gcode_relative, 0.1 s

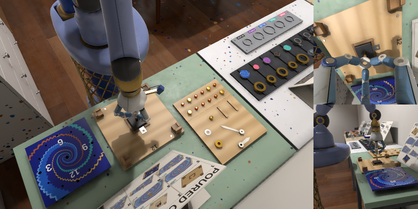R 405 -52 83, 0 0 -100, 68 -73 0, 25, tips 0 -22 133, 17 10 132, -17 9 132. Base. Camera 717 -179 715, -41 29 -86, 56 83 1

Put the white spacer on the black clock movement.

G91 G1 X-0.6 Y0.7 Z-1.2 A0.0 B0.0 C0.0 S10.0
